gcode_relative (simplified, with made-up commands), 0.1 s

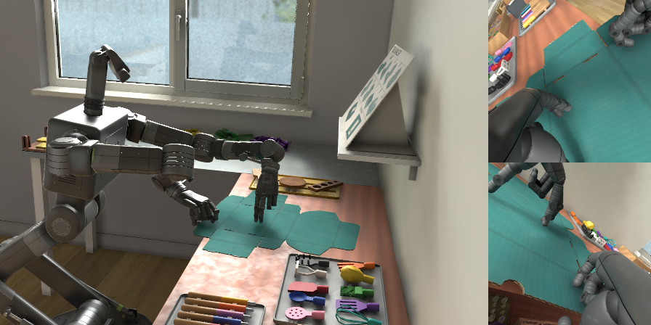R 442 -15 -11, 38 -18 -91, 82 -39 42, 24, tips 16 20 107, 17 74 107, 6 43 74, -10 40 66, -21 39 60. L 615 61 22, 0 0 -100, 6 100 0, 94, tips 15 8 124, 23 -102 126, 6 -101 125, -10 -40 66, -21 -39 60. Base. Camera 729 -1595 731, -10 95 -30, 99 12 4

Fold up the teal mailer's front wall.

T1 G91 G1 X3.1 Y-0.4 Z0.1 A0.0 B0.0 C0.0 S24.5
T2 G91 G1 X-0.1 Y0.0 Z-5.0 A0.0 B0.0 C0.0 S94.7
